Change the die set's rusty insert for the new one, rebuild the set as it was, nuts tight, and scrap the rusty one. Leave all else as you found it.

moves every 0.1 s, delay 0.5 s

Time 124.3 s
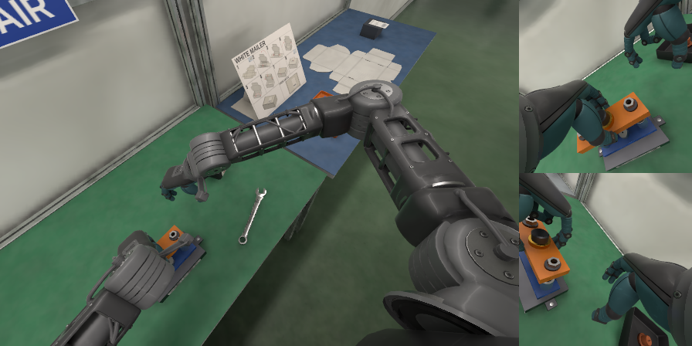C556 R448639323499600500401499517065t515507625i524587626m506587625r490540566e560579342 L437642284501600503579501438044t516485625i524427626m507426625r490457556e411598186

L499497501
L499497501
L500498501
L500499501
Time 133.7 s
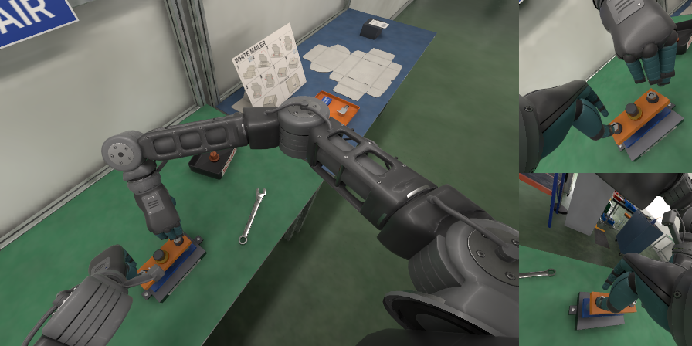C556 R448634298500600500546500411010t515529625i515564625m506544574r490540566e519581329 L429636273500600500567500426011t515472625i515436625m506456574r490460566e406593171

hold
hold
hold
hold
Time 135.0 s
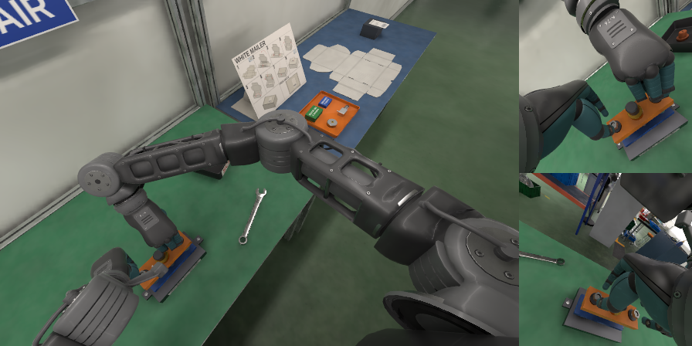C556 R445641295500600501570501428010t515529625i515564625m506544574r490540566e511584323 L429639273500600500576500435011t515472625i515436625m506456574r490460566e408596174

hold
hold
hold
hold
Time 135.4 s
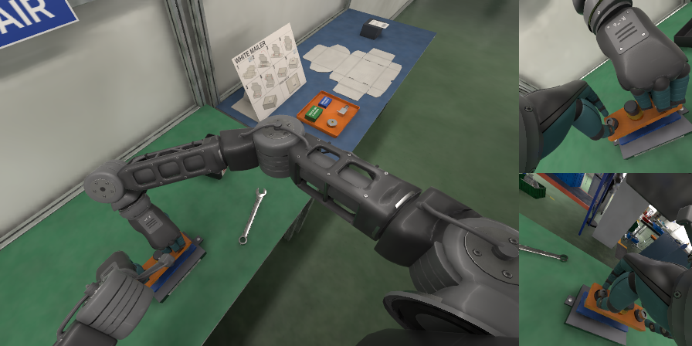C556 R445645295500600501571501430010t515529625i515564625m506544574r490540566e511585322 L429644273500600500583500444011t515472625i515436625m506456574r490460566e409598176

R500500500500501500500t500507500i500495500 L500500500500501500500t500494500i500504500e499496500
R500500499500502500500 L500500500500503500500
R500500499500505500500t500507500 L500499500500505500500t500494500i500505500
R500500499500510500500t500505498 L500499501500510500500t500499499i500505500
R500500500500521500500t501511496i502491497m500500499r500500498 L499500501500521500500t501494498i501504499
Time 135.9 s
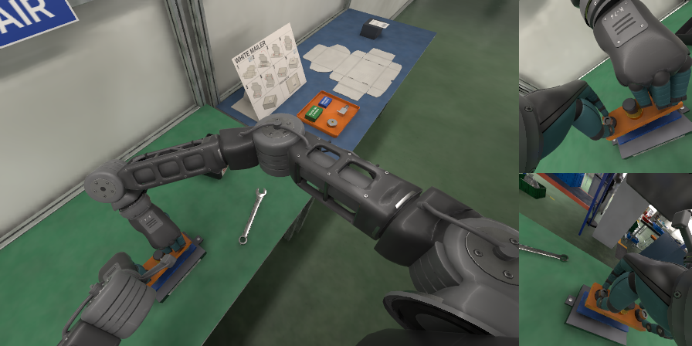C556 R445645295500600501571501430010t515529625i515564625m506544574r490540566e511585322 L429644273500600500583500443011t515472625i515436625m506456574r490460566e409599176

R500500500500532500500t502517494i503485495m500500497r500500497 L499500500500533500500t502487496i502510496m500500498r500500498
R500500500500541500500t503519494i503483494e532503521 L500500499500542500500t502480493i503514494m500500497r500500497e494485471
R500500500500545501500t503519494m500500497r500500497 L500500500500548500500t500480493i502515494m500500497
R500500500500543501500m500500497r500500497 L500500501500546500500m500500497r500500497e493472484
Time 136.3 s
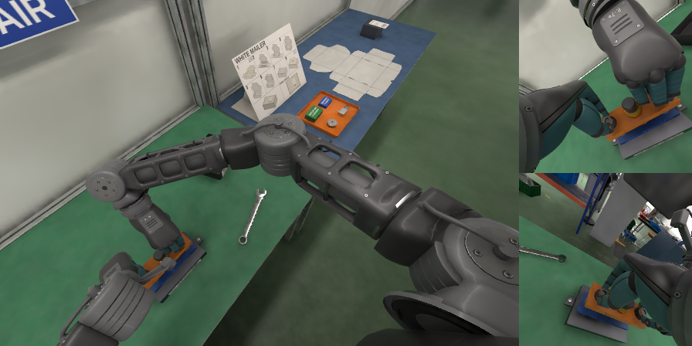C556 R445645295500600501565501424005t515532625i515561626m506544574r490540566e512585323 L429645273500600500578500437006t515468625i515439626m506456574r490460566e408597174

R500500500499539501500m500500497 L500500501500541499500t500482494m500500497r500500497e492462495
R500500500499536500500t505519493m500500497r500500497 L499499500500538499500m500500497e494465503
R500500500500534500500 L499499501501537499500m500500497r500500497e497478507
R500500500500533500500i502485494m500500497r500501497 L499500501501536499500
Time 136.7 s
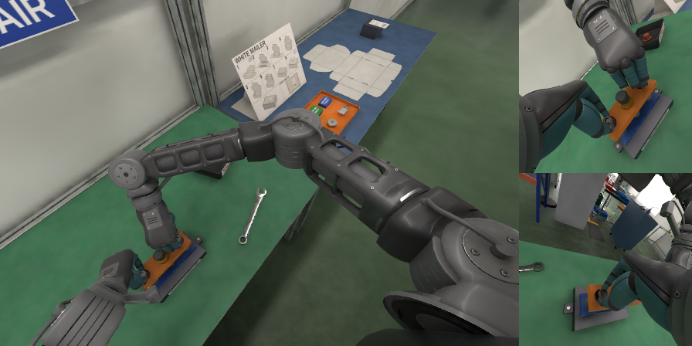C556 R445645295500600502516502401003t514533625i516559625m506544571r490540563e524587331 L429645273499600499531500405003t516467624i516440625m506456571r490460563e406592163

R500500500500534500500 L500499501501536500500m500500497r500499497
R500500500500535500500 L500499501500538500500
R500500500500537501500t504519494m500500497r500501499e518487507 L500499501500539500500
R500499500500537501500e515492505 L500499501500540500500m500499497r500499499e503509528
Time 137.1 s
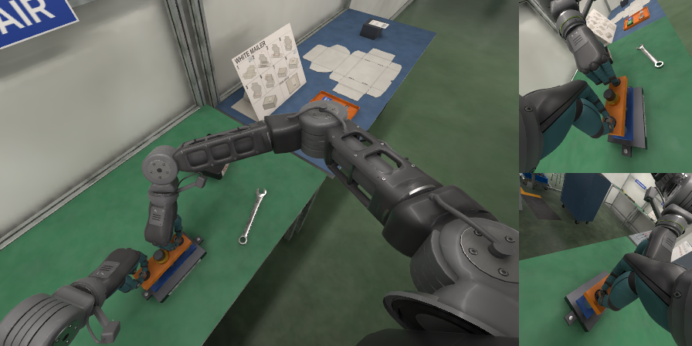C556 R445646295500600501463501407003t514533624i516560625m507544567r490540559e537587337 L429645273499600500475500403004t515467624i516440625m506456568r490460560e403579163

R500499499500537500500e513510501 L500499501500541500500
R499499499500538500500m500501499r500501499e510528496 L500499501500541500500
R499499500500542501500e506540491 L500499501500544500500r500499499
R499499501500547501500 L500500501499549500500
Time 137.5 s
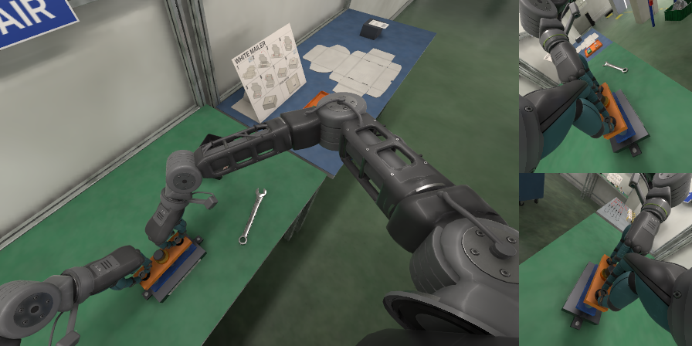C556 R445645295500600501422501437003t514533624i516560625m507544565r490541557e546583340 L429645273499600501429500429004t516467624i516440625m507456565r490459557e404583169

R499499501500550500500 L500499501499553500500
R499499501501551500500 L501499501499554500500e518494548
R499499500501546501500 L501499500499548500500
R499499500501536501500t506518494 L501499501499537500500
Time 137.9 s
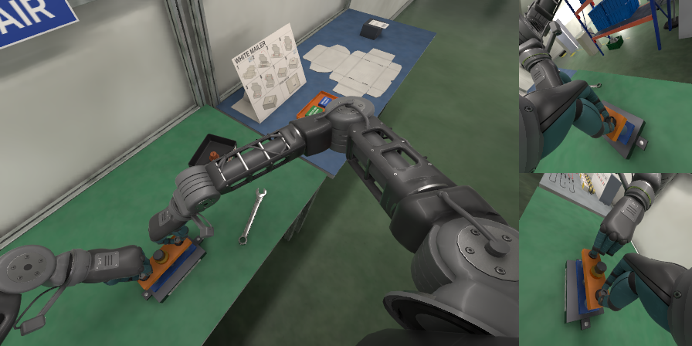C556 R445645295500600501401500488004t513534624i516560625m507545562r490543556e550592339 L429645273500600502402500482004t516467624i516440625m507455563r490458556e406585183

R499499501501523500500 L501499501500523500500t499483494i503516494
L501499501500510501500
R499499500501503499500
hold
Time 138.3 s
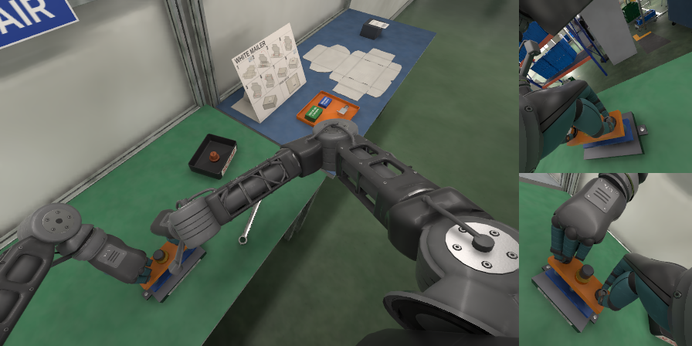C556 R445646295499600501416499554004t514534624i516560625m507545562r490543556e542601334 L429645273501600501415500552004t516466624i516440625m507455563r490457556e413583201

hold
R499499501500499499500t504518494 Lt498484494
R499499501500495499500t502509498i501493498 L500499500500496500500t499492498i501508498
R499499500500489500500t500499500i500501500 L501499501500489500500t500501500i500499500
